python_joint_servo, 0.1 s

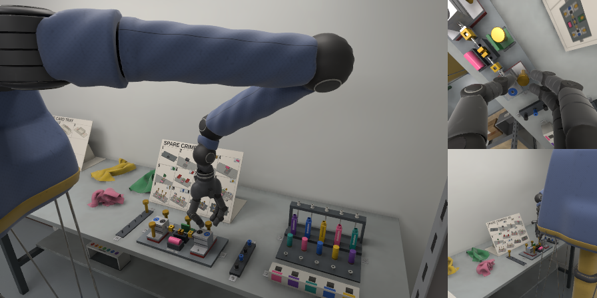R joints 86 59 -125 125 -58 -23 -171, 490 -345 900, 0 1 -100, 78 -63 0, 27, tips 0 -26 176, 15 24 178, -15 24 178. Torso joints 916. Base. Camera -276 -783 1543, 83 40 -38, 42 -91 -3
arm.servo_j([1.502, 1.023, -2.188, 2.182, -1.007, -0.401, -2.981])
arm.gripper.move(0.027)
arm.move_thumb(0.000, -0.026, 0.176)
arm.move_index(0.015, 0.024, 0.178)
arm.move_middle(-0.015, 0.024, 0.178)
torso.move(0.916)
base.move(0.000, 0.000, 0.000)

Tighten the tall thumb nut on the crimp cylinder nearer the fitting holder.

arm.servo_j([1.500, 1.025, -2.184, 2.184, -1.009, -0.400, -2.949])
arm.gripper.move(0.019)
arm.move_thumb(0.000, -0.022, 0.176)
arm.move_index(0.015, 0.020, 0.178)
arm.move_middle(-0.015, 0.020, 0.178)
